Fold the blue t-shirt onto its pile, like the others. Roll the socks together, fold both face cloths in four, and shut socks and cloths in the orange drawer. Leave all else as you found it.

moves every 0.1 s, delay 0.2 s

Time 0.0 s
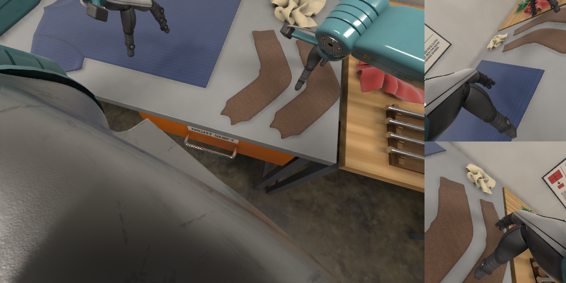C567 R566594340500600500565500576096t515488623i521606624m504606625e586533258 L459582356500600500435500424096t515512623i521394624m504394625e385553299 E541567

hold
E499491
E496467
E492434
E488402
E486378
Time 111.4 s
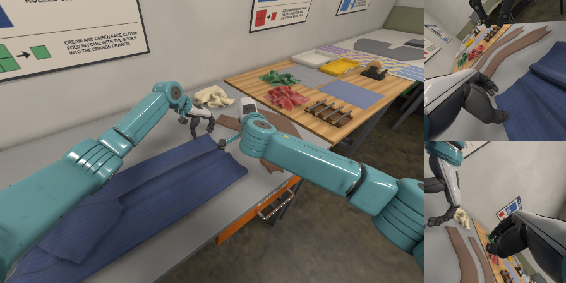C543 R527590374516580557501442581012t515534624i521560625m504561625e578567281 L490613385500600500419500442050t515486625i521420626m504421625e437573310 E514543

R489521474485523512500e475493506
R490516474486521509500e478493505
R491512475488519506500e480494504
R492509477490516504500e482495503
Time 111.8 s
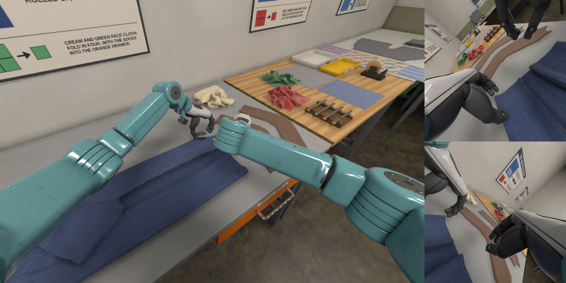C543 R522603361509596528547471583012t515534624i521560625m504561625e565563285 L490613385500600500419500442050t515486625i521420626m504421625e438573310 E514543

R493506479492513503500e485495502
R495504482493511502500e488496501
R497503487494509501500e490497501
R497502491496506500500e493498501
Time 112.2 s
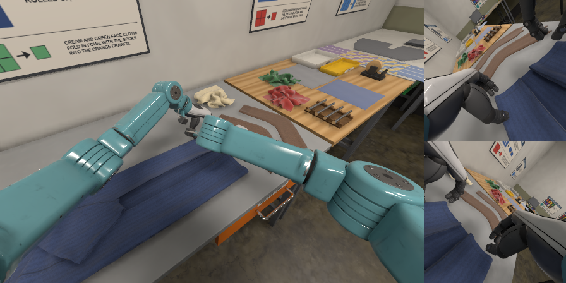C543 R518606351507599513566486573012t515534624i521560625m504561625e559561285 L490613385500600500419500442050t515486625i521420626m504421625e438573310 E514543

R498501495
hold
hold
hold
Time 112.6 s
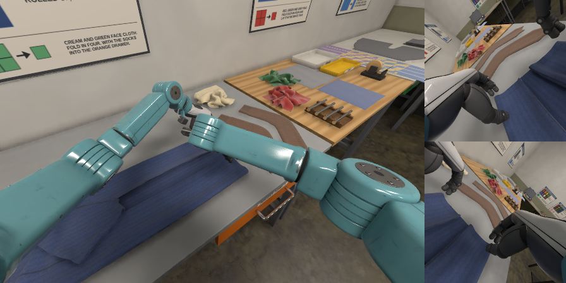C543 R517607347508599507572489569012t515534624i521560625m504561625e557561286 L490613385500600500419500442050t515486625i521420626m504421625e437573310 E514543

Rt500499500
R501502500499500501500t500493500i500506500m500506500
R501505500t500488500i500512500m500511500e501497500 L500500501
R501507500499500501500t500484500i500516500m500516500e502496501 L500501501
R501507500499500501500t500487500i500514500m500513500e502497501 L501502501
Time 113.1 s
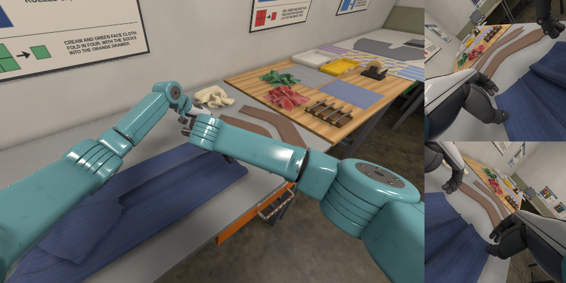C543 R518607347507600507572491569019t515530624i521563625m504564625e557561286 L490613385500600500419500442050t515486625i521420626m504421625e437573310 E514543

R502508500498501502500m500508500 L501503500
R502508500498501502500t500496500 L500503501
R501509500498500502500 L500504501
R501509500 L500504501
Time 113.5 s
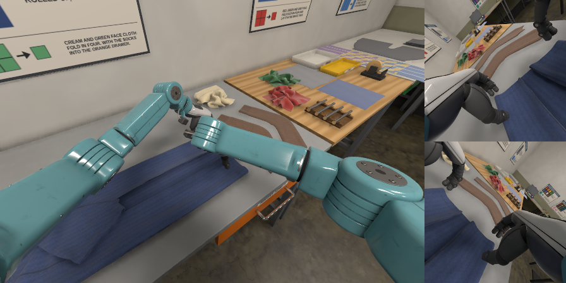C543 R518611347505600504573494569049t515515624i521579625m504579625e558561286 L491614385500600500419500442050t515486625i521420626m504421625e438573310 E514543

R502509500499500502500 L500504501
R502509500498500502500 L500505501
R501509500498500502500 L500505501
R501509500 L500506501
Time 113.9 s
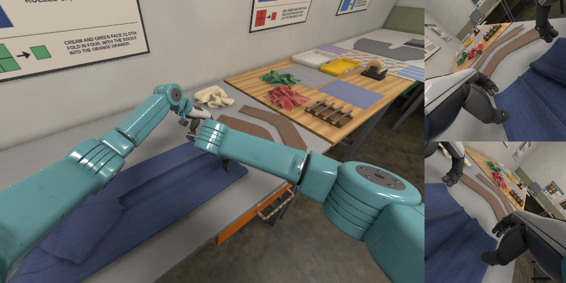C543 R519615347502600502573497569050t515515625i521580625m504579625e558562285 L490616386500600500419500442050t515486625i521420626m504421625e439573310 E514543

R501509500499500501500 L500507501
R501509500 L500508501
R501509500 L500508501
R501509500500500501500 L500508501
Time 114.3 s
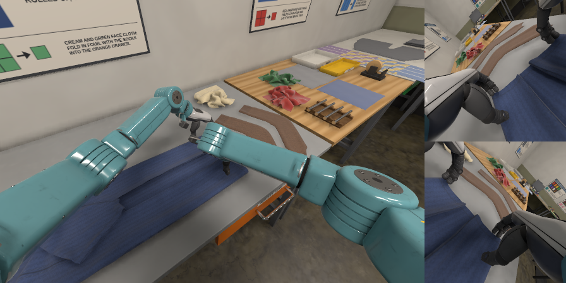C543 R519619347500600500572500569050t515515625i521580625m504579625e558564284 L490619386500600500419500442050t515486625i521420626m504421625e440573310 E514543

R500509500 L500508500
R500509500 L500509500
R500507500 L500507500
R500505500 L500505500
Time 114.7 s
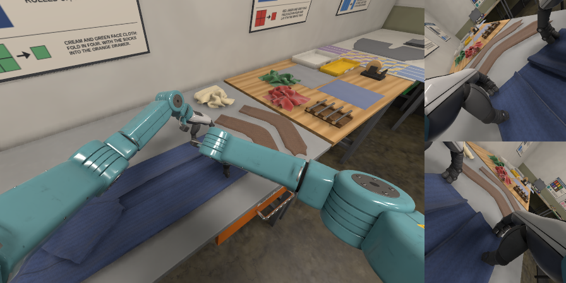C543 R519623347500600500572500569050t515515625i521580625m504579625e558566284 L490623386500600500419500442050t515486625i521420626m504421625e441574310 E514543

hold
Ri501500500
Rm500501501 Li500501500
Ri501499500 Lm500499501
Rt500503500i500497500m500498501 Lt500496500i500503500m500502501
Rt500505500i500495500m500495500 Lt500494500i500505500m500505500
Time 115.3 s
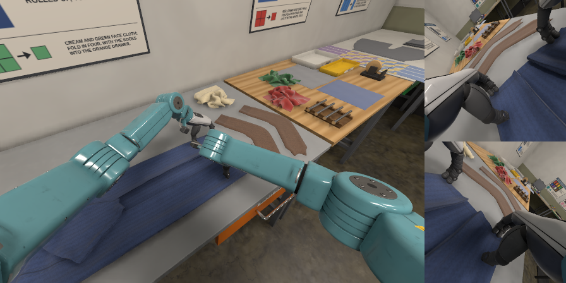C543 R519623347500600501573500569050t515514624i521579625m504579625e558567284 L491623387500600500419501442050t515486625i521421626m504421625e441574310 E514543

Li500505500m500505500
Rt500505500i500495500m500495500 Lt500495500i500505500m500505500
Rt500505500i500495500m500496500 Lt500495500i500506500m500505500
Rm500496500 Lt500495500i500506500m500505500
Rt501505499i500495500m500496500 Lt500494500i500506500m500505500
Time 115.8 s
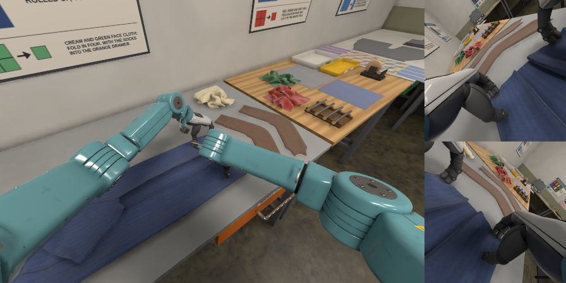C543 R519623347500600501572500569042t515518625i521575625m504574625e558567284 L491623387500600500419501442040t515481625i521426626m504427625e441574310 E514543

Rt501505500m500496501 Lt500494499i500506499m500505500
Rt500505500i500495500m500496501 Lt500493499i500506499m500505500
Rt500504500i500495500m500496500 Lt500494499i500506500m500505500
R500504499t500505500i500495500m500495500 Lm500504500
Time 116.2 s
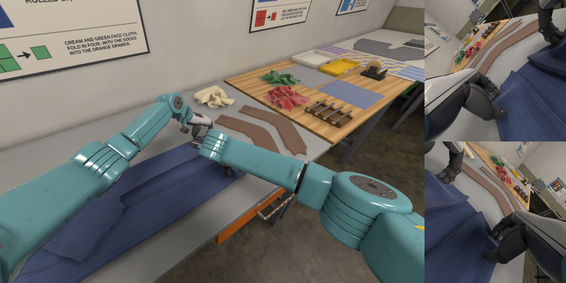C543 R519623347500600501572500569033t515521624i521570625m504569625e558567284 L491623387500600500419500442028t515476625i521432625m504434625e441574310 E514543

Rt500506500i500495500m500495500 Lt500496500i500504500m500504500
Ri500495500m500496500 Lt500496500i500506500m500504500
Rt500506499i500495500m500496500 Lt500495500i500506500m500504500
Rt500507500i500495500m500496501 Lt500494500i500506500m500505500
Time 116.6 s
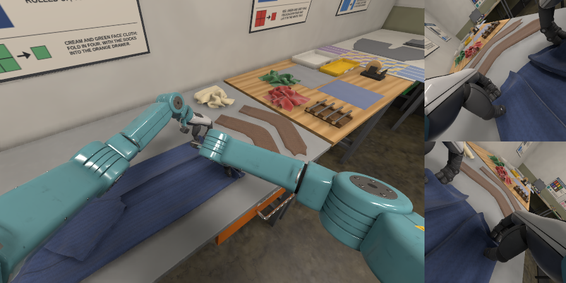C543 R519623347500600501572500569024t515525625i521565625m504563625e558567284 L491623387500600500419500442020t515472624i521437626m504439625e441574310 E514543

Ri500494500m500496501 Li500507499m500505500
Rt500506500i500494500m500495500 L499504500t500493499i500508499m500505500
Rt500508499i500493499m500494499 Lt500492499i500507499m500505500
Rt500504499i500493500m500494500 Lt500497499i500507499m500505500
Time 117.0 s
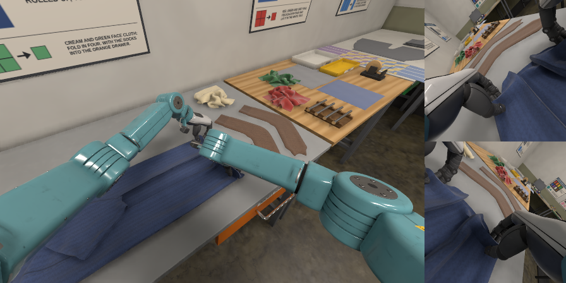C543 R519623347500600501572500569016t515529625i521560626m504559626e558567284 L491623387500600500419500442012t515470625i521443626m504444625e441574310 E514543

Ri500493499m500495500 Li500502499m500506499
Ri500492499m500494500 Lm500507499
Ri500492498m500494499 Lt501494499i500503499m500502499
Ri500498499m500496499 Lt502480494i499512496m501505497
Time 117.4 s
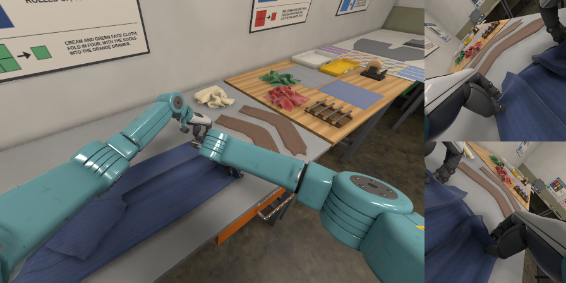C543 R519623347500600501572500569010t515529625i521554626m504554626e558567284 L491623387500600500419501442008t515470625i521446626m504448626e441574310 E514543

Rt501520494i498489495m500495497 Lt504466487i498521491m501509494
Rt503534487i497480491m501490495 Lt505458479i497526486m501513492
Rt505544478i497474485m501487492 Li497525486
Rt505544479 Li498526486m501513493
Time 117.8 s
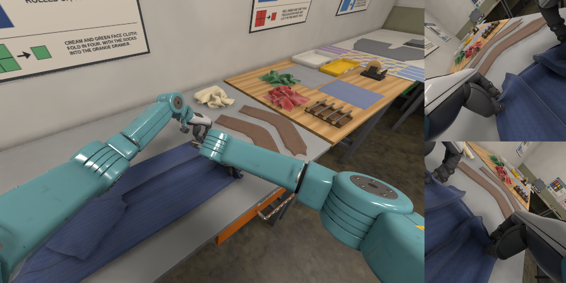C543 R519623347500600500572500569006t515529625i521549625m504551625e558567284 L491623387500600500419500442003t515467625i521449625m504449625e441574310 E514543

Ri497475486
Rm500487492 Lt506459479i497526486m500514492
Rt505543479m500486492 Li497527486
Ri497473485m500485492
